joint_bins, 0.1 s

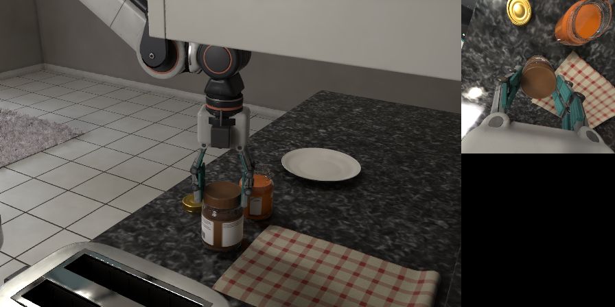R joints 34 48 126 0 90 78, 631 -403 112, 0 0 -100, 93 -37 0, 71. Torso joints 215. Camera 438 -1158 533, 24 88 -40, 97 -25 2

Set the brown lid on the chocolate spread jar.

128 128 128 128 128 128 173 128
